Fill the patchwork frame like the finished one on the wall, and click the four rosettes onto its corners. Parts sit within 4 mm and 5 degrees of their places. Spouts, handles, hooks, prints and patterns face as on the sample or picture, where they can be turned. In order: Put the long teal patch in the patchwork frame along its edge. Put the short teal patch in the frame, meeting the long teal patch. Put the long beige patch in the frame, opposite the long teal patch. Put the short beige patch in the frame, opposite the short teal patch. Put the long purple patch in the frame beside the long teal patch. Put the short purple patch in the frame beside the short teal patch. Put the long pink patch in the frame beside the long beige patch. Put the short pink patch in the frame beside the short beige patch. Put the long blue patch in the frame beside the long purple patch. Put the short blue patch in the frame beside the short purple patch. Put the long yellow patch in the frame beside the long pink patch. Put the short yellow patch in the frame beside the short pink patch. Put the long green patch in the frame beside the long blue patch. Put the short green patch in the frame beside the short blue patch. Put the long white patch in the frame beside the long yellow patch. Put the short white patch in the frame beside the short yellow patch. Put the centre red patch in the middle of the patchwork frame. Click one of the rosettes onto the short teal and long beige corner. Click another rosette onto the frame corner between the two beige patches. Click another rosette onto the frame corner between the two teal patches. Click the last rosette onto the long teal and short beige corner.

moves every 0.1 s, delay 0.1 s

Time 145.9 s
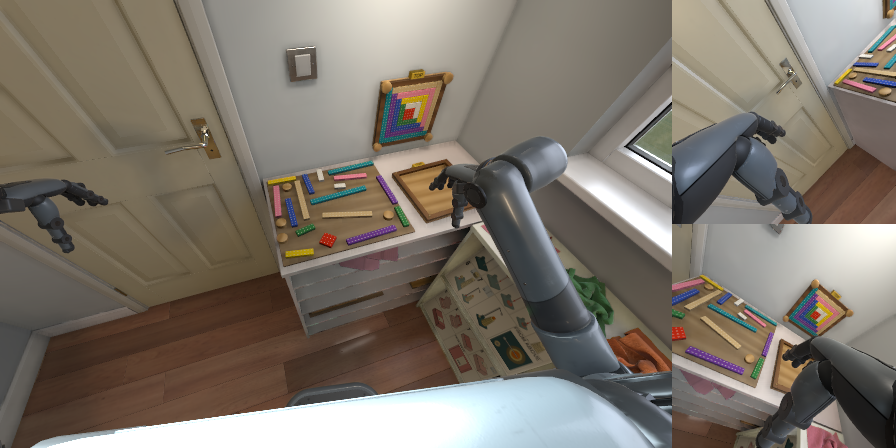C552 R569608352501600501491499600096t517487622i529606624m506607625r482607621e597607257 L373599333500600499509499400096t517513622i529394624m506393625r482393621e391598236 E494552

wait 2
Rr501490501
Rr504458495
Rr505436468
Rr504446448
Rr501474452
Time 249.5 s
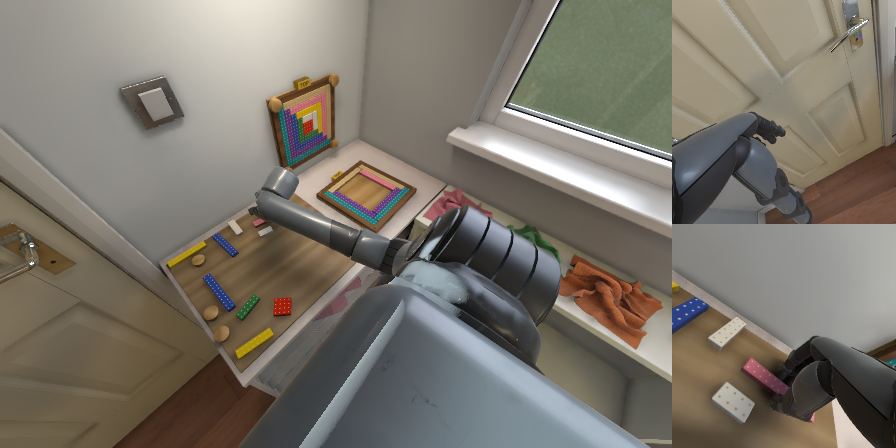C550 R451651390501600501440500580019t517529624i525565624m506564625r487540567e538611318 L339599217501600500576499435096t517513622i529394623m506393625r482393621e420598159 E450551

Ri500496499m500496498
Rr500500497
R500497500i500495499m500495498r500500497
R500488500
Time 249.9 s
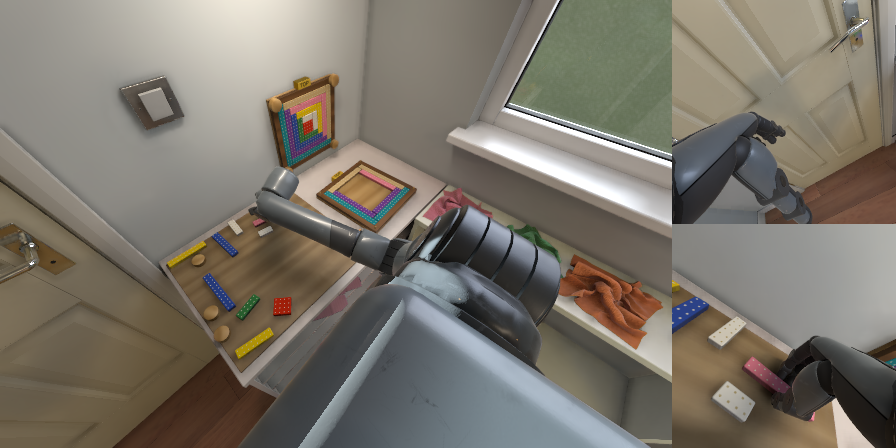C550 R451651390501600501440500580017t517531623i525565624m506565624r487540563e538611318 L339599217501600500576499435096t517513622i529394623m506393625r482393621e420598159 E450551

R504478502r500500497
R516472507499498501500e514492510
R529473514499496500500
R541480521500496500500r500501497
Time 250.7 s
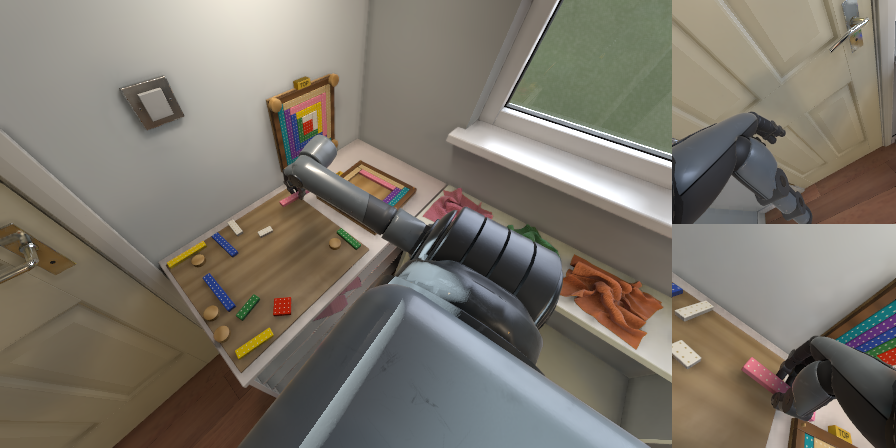C550 R479637403501600501433500574017t517531623i525565624m506565624r487541557e557604321 L339599217501600500576499435096t517513622i529394623m506393625r482393621e420598159 E450551

R550500525500495500500
R550500525500495500500
R550501525500496499500
R550502525500496499500
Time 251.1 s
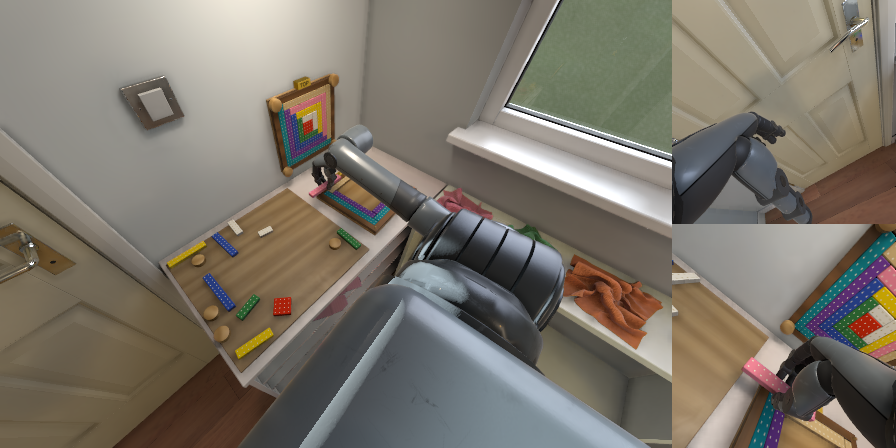C550 R498637412501600501428500570017t517531623i525565624m506565624r487542556e564599322 L339599217501600500576499435096t517513622i529394623m506393625r482393621e420598159 E450551

R549503524500496500500
R546506523500497500500
R538511519500497500500
R523515511
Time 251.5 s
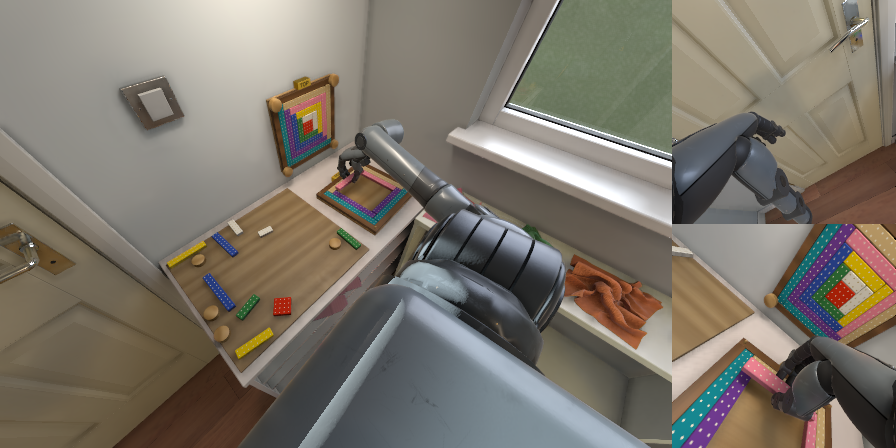C550 R521640423501600501424500565017t517531623i525565624m506565624r487542556e569593324 L339599217501600500576499435096t517513622i529394623m506393625r482393621e419598159 E450551

R509515505
R502510501
hold
R500501499
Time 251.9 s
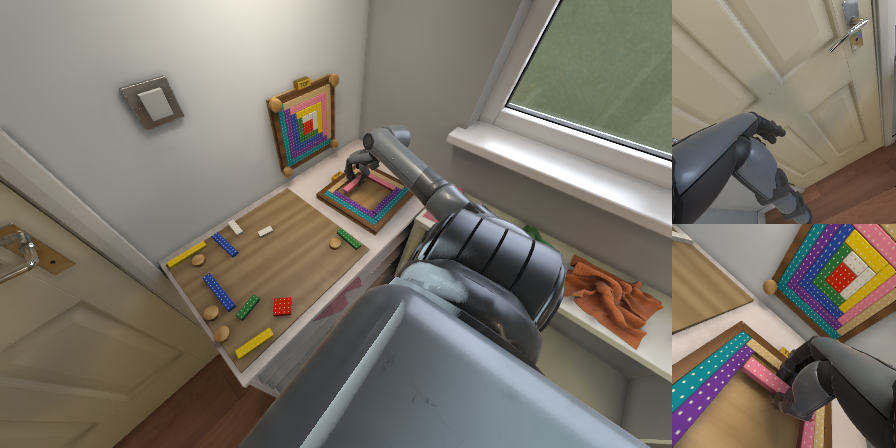C550 R523644424501600501424500565017t517531623i525565624m506565624r487542556e569593325 L339599217501600500576499435096t517513622i529394623m506393625r482393621e420598159 E450551

R500501500500499500500
hold
hold
hold
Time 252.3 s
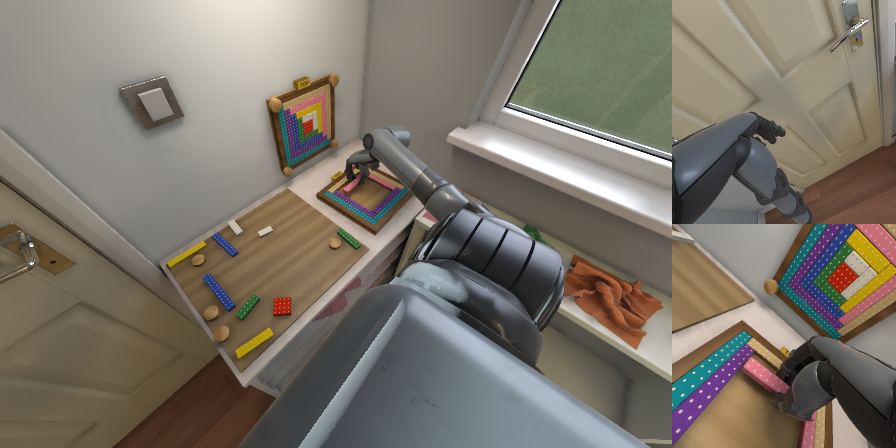C550 R523645424501600501423500564017t517531623i525565624m506565624r487542556e568593325 L339599217501600500576499435096t517513622i529394623m506393625r482393621e420598159 E450551

R501502499500500501500
R501504499500499502500
R501505499
R500503500
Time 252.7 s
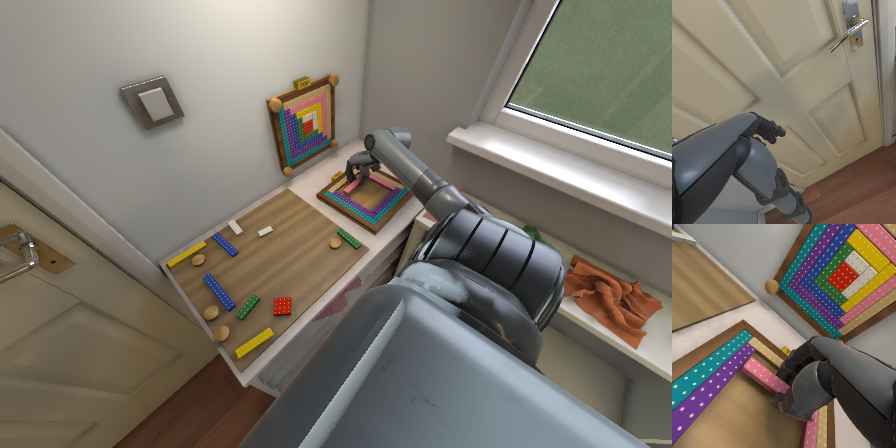C550 R523646424499600501423498564017t517531623i525565624m506565624r487542556e568594325 L339599217501600500576499435096t517513622i529394623m506393625r482393621e420598159 E450551

R500504500
R500506500
R500507500
R500506500
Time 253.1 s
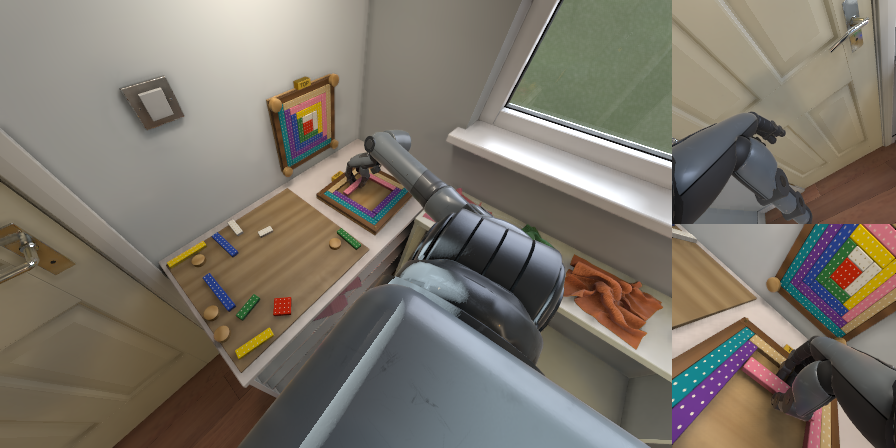C550 R524648424499600501423499564017t517531623i525565624m506565624r487542556e568594325 L339599217501600500576499435096t517513622i529394623m506393625r482393621e420598159 E450551

R500504500
R500503500t501507498i500496499m500496499r500501500
Rt500502500i500499500m500499500
Rt500499500i500501500m500501500r500499500
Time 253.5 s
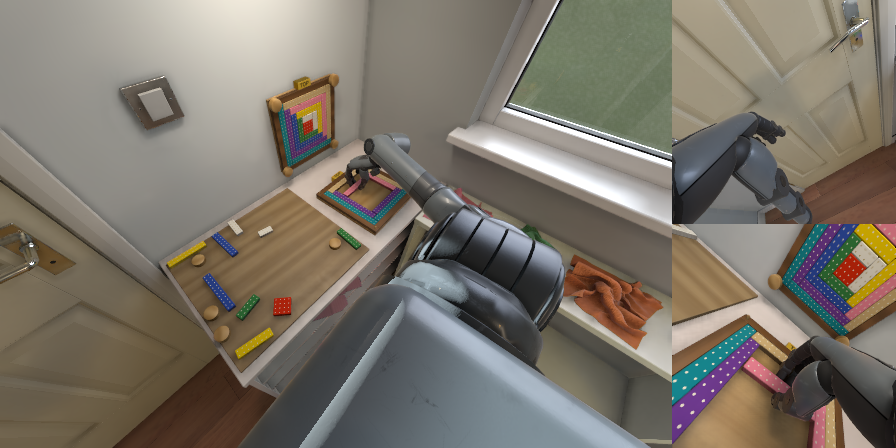C550 R523650424499600501423499564018t517531623i525565624m506565624r486542556e567595325 L339599217501600500576499435096t517513622i529394623m506393625r482393621e420598159 E450551

Rt500499500i500502500m500501500r500499500
Rt500498500i500502500m500502500
Ri500502500m500502500
hold
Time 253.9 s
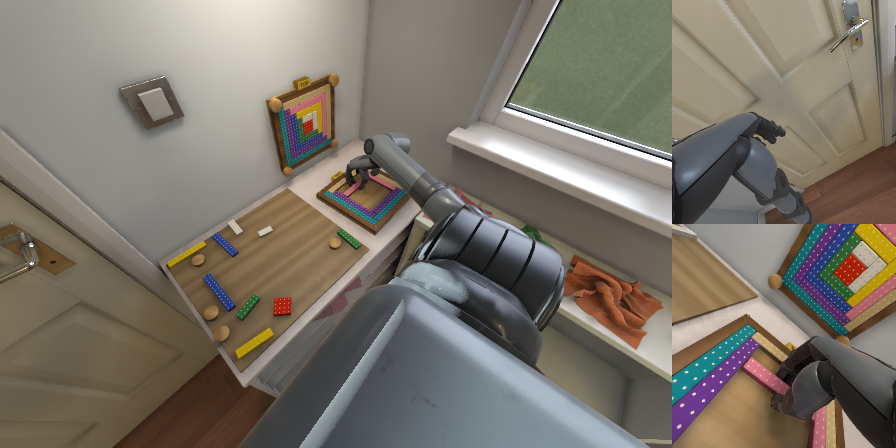C550 R523650424499600501423499564023t517528624i525568624m506567624r487542556e567595325 L339599217501600500576499435096t517513622i529394623m506393625r482393621e420598159 E450551

Rt500498500i500499500r500499503
R500500500500500501500t500498500i500499500r500499505
R501498499505501506500t500498500r500500507
R501496498510502511500i500501500r500499506
R500495498512502513500r500500505
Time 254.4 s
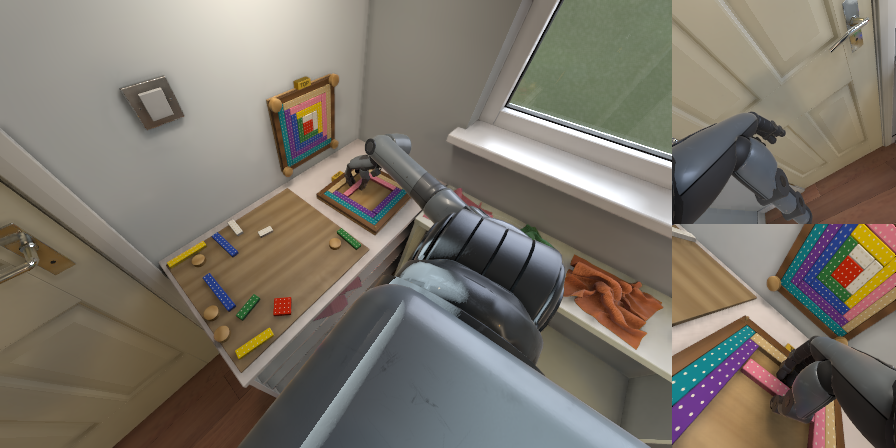C550 R523649424495600504423494564024t516527624i525567624m506568624r487541561e568596323 L339599217501600500576499435096t517513622i529394623m506393625r482393621e420598159 E450551

R499495500511502512500
R496498504507502508500r500500502
R493500506
R491500507
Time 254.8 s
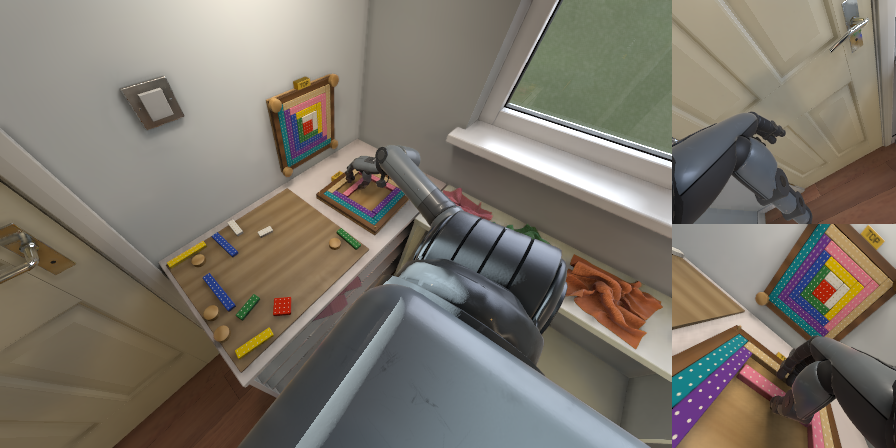C550 R522648425480596520428472564025t516526624i525568624m506568624r487540566e569601316 L339599217501600500576499435096t517513622i529394623m506393625r482393621e419598160 E450551

R492500507
R492500507
R493500506
R494499505
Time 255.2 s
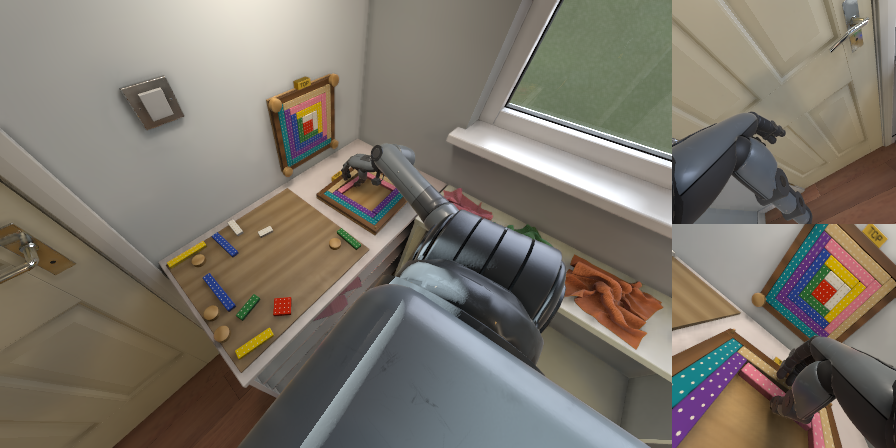C550 R518648428480596520428472564025t516526624i525568624m506568624r487540566e566600319 L339599217501600500576499435096t517513622i529394623m506393625r482393621e420598159 E450551

R496500504
hold
hold
R502500498
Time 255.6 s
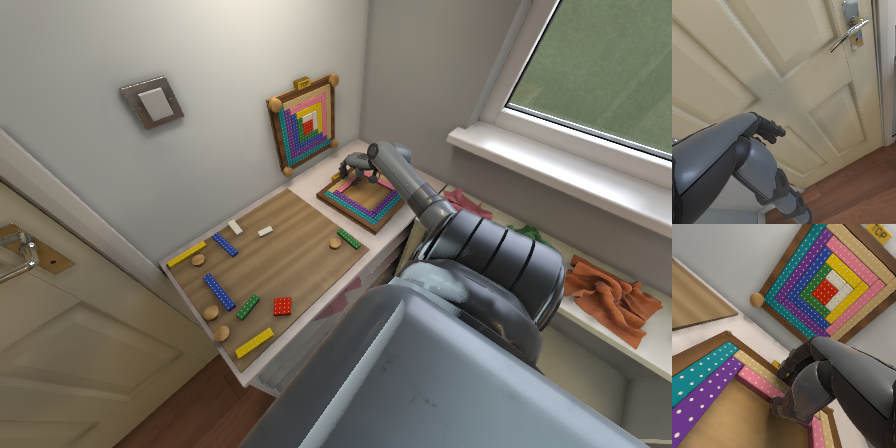C550 R517647429480596520428472564027t516524624i525568624m506568624r487540566e565600320 L339599217501600500576499435096t517513622i529394623m506393625r482393621e420598159 E450551

R503501497
R503501498
hold
hold
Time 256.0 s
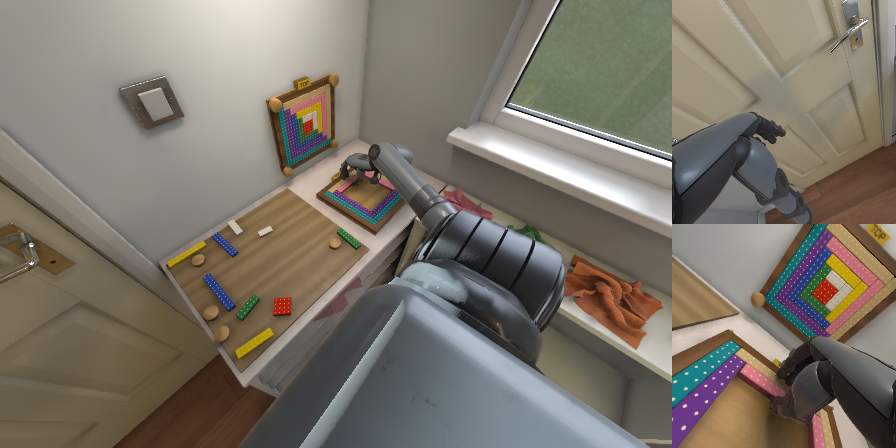C550 R518648429480596520428472564026t517525624i525568624m506568624r487540566e566600319 L339599217501600500576499435096t517513622i529394623m506393625r482393621e420598159 E450551

hold
R499491498500498500500
R496482495500497499500
R487481484499492498500
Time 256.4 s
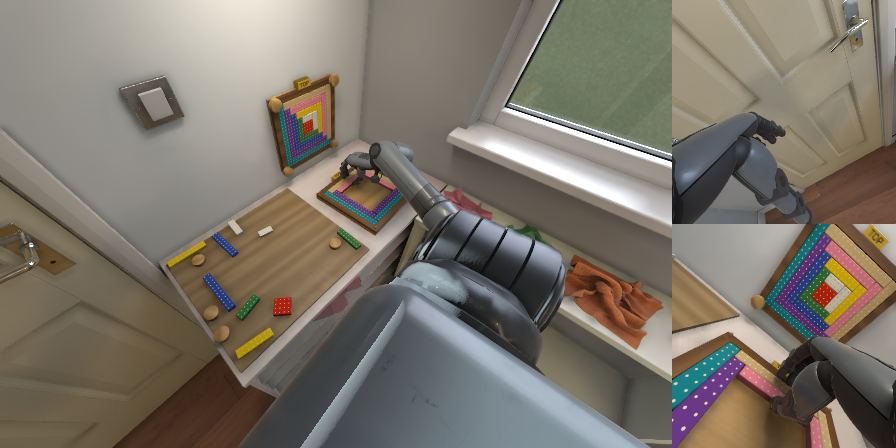C550 R517644427480596519427472562026t517526624i525568624m506568624r487540566e567599319 L339599217501600500576499435096t517513622i529394623m506393625r482393621e420598159 E450551

R476485472498487498500t500498500i500501500m500502500
R469490464498485498500
R467495461498484498500
R465498460498483498500
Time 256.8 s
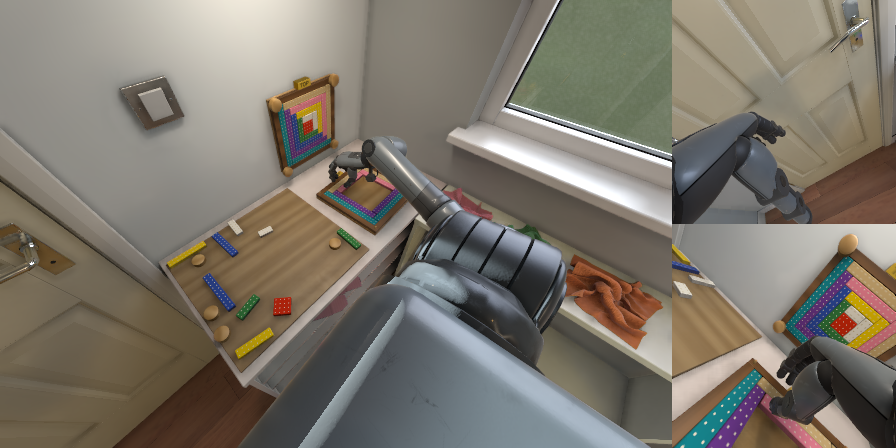C550 R505639413480597513414476546029t516524624i526569624m506569624r487540566e570599317 L339599217501600500576499435096t517513622i529394623m506393625r482393621e420598159 E450551

R465500460498483498500
R465500460499484497500
R465499461499484497500
R465499461499483497500
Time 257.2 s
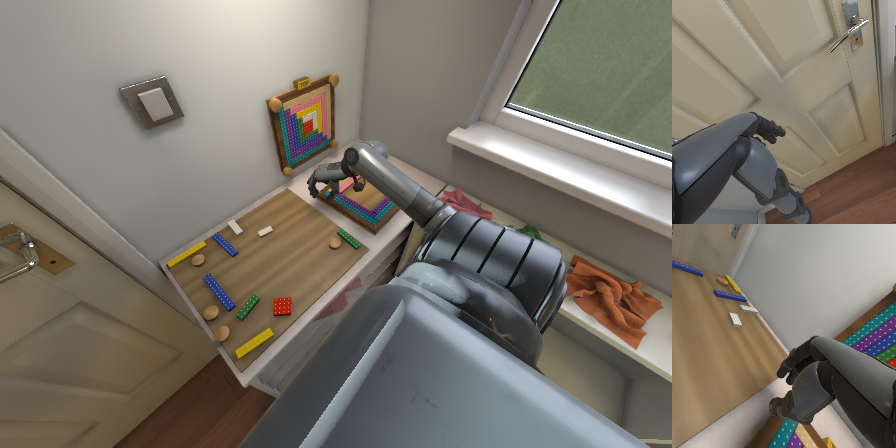C550 R489639396482598507405481524029t516524624i526569624m506570624r487540566e570600316 L339599217501600500576499435096t517513622i529394623m506393625r482393621e420598159 E450551

R465499460499483497500
R466500460499483498500
R465499460499484498500
R465499460500484497500
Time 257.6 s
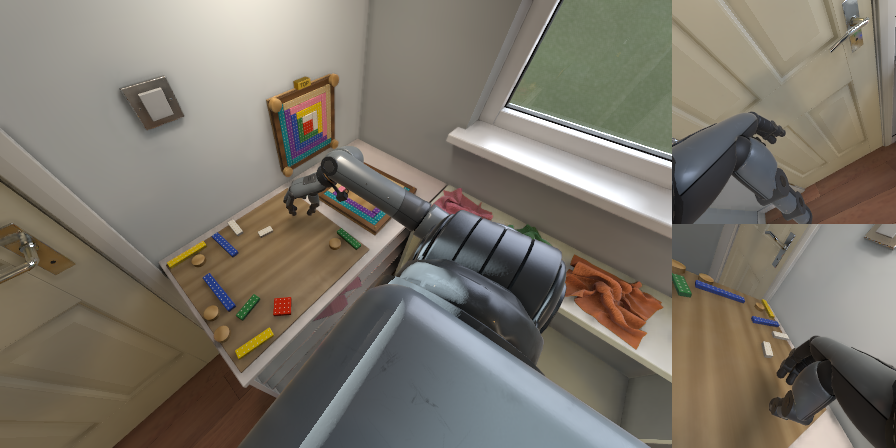C550 R474639379486599501401486499029t516524624i526569624m506570624r487540566e567600319 L339599217501600500576499435096t517513622i529394623m506393625r482393621e420598159 E450551

R465499460500483497500
R466500460500483497500
R465500460500484497500
R465500460500484497500
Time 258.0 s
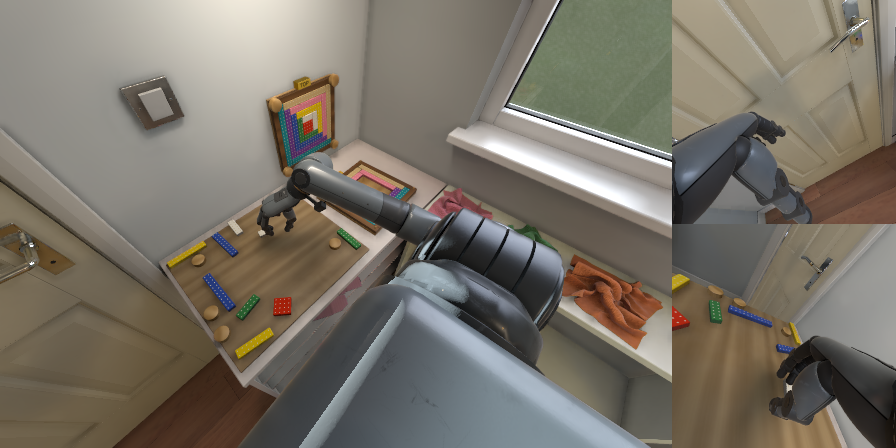C550 R458639361491600499404491474029t516524624i526569624m506570624r487540566e559601323 L339599217501600500576499435096t517513622i529394623m506393625r482393621e420598159 E450551

R465499460501483498500
R465499460501483498500
R465500459501484497500
R466500460501484497500e464505504
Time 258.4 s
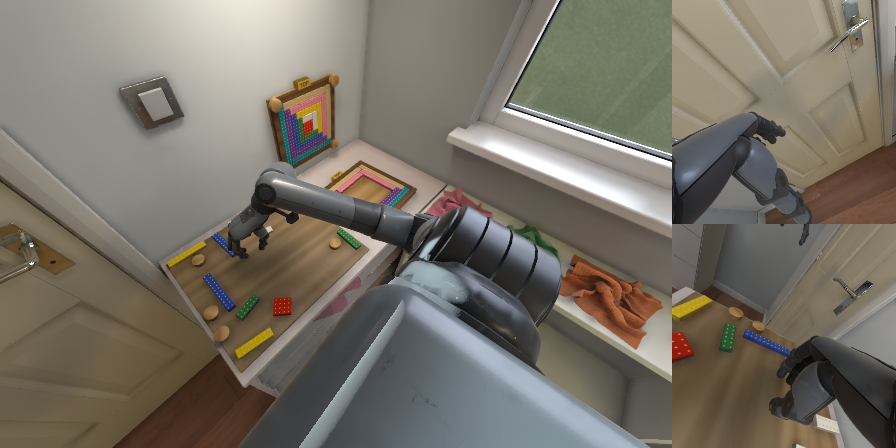C550 R444639346495600499412495454029t516524624i526569624m506570624r487540566e550602327 L339599217501600500576499435096t517513622i529394623m506393625r482393621e420598159 E450551

R466501460502484498500
R468503462502485499500
R471505467502486499500
R480507477501490499500
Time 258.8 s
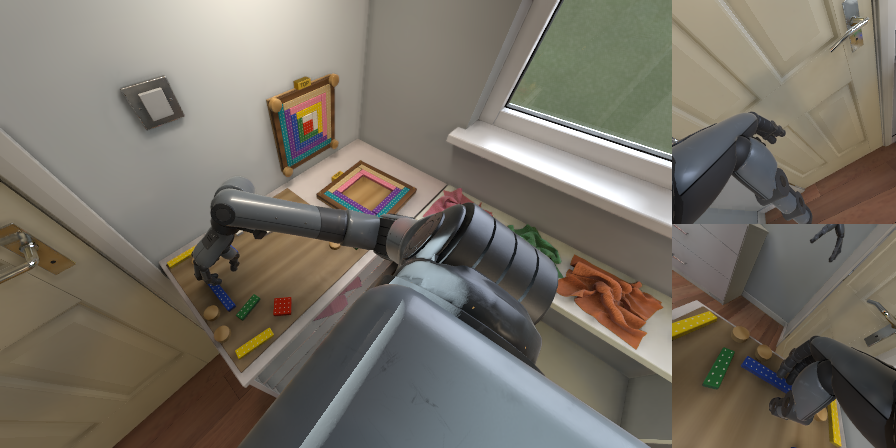C550 R428641328499600501426500432029t516524624i526569624m506570624r487540566e530603329 L339599217501600500576499435096t517513622i529394623m506393625r482393621e420598159 E450551

R489509486500494499500
R496507494500497500500
R499503499
R500501500
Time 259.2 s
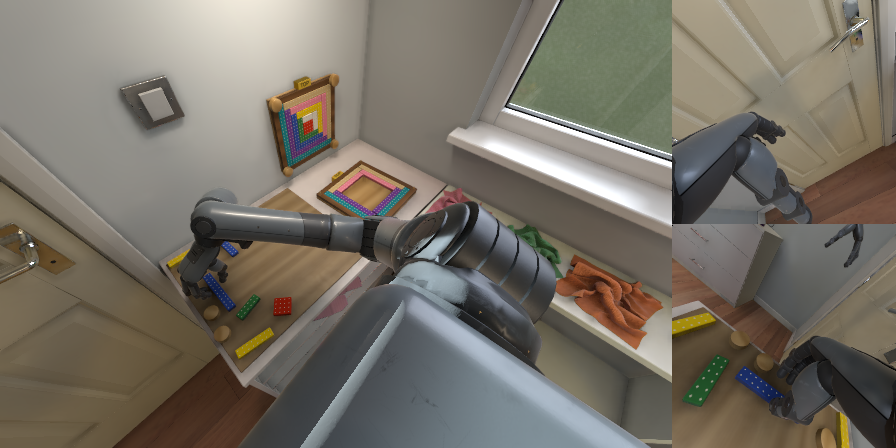C550 R425644325500600501431501428029t516524624i526569624m506570624r487540566e526603329 L339599217501600500576499435096t517513622i529394623m506393625r482393621e420598159 E450551

hold
hold
R500500500
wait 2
R500506500
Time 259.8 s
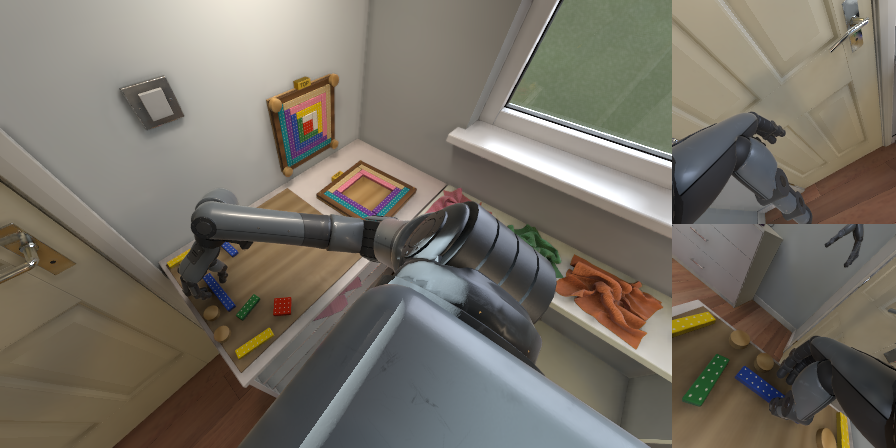C550 R425644325499600501430500428029t516524624i526569624m506570624r487540566e526603328 L339599217501600500576499435096t517513622i529394623m506393625r482393621e420598159 E450551

R500511500
R500513500
R500511500
R500509500
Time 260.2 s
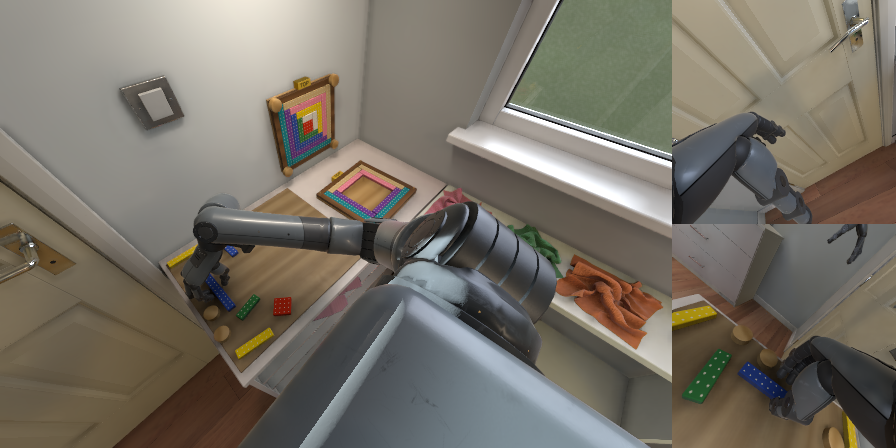C550 R425648325499600501430500428029t516524624i526569624m506570624r487540566e526604328 L339599217501600500576499435096t517513622i529394623m506393625r482393621e420598159 E450551

R500506501t500504500i500498500m500497500
R500504501t500506500i500496500m500495500
Rt500506500
Rt500505500i500496500m500495500
